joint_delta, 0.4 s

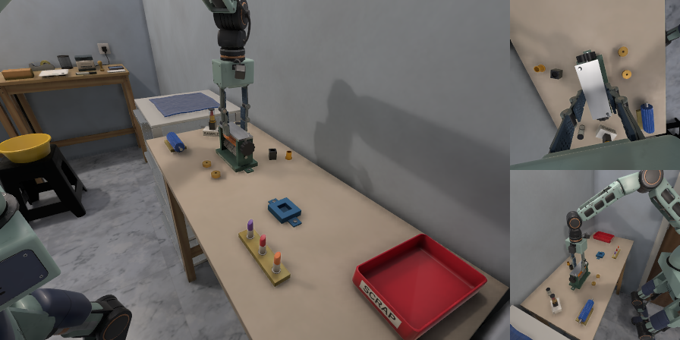R joints 20 44 33 84 -26 60 -50, 598 9 113, 0 0 -100, -93 37 0, 45. Torso joints 369. Base. Camera 94 -440 388, 68 50 -54, 60 -80 1

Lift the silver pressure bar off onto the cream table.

R500498501499501502499490 B500500500
